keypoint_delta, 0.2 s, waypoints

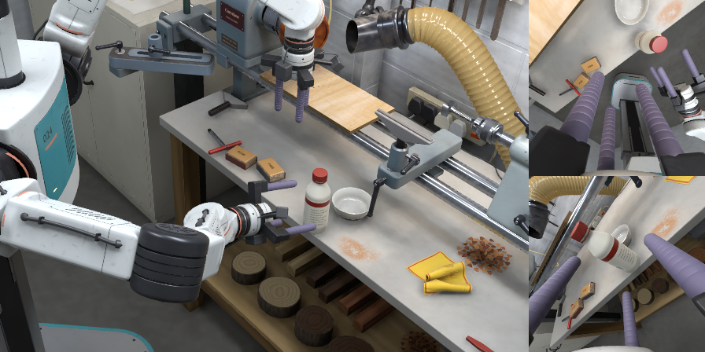R 100 1081 1221, 75 32 59, 61 3 -79, 107. L 96 906 1372, 0 100 1, 28 1 -96, 56. Camera 1182, 2 63 78, 100 -3 0

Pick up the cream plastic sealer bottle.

R515526503494489505502483512 L504510491487500495516501501
